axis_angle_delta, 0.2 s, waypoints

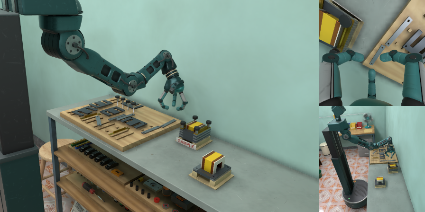R 619 42 128, 1 -1 -100, -20 98 -1, 42, tips 0 -29 137, 25 15 137, -25 15 136. Base. Camera -315 -943 665, 61 71 -36, 77 -64 5

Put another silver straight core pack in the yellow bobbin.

position: 1.9 5.4 0.4; rotation: 0.30 0.07 0.95 2.0; gripper: 4.3; thumb: 0.0 0.0 0.0; index: 0.0 0.0 -0.1; middle: 0.0 0.0 0.0
base: 0.0 0.0 0.0
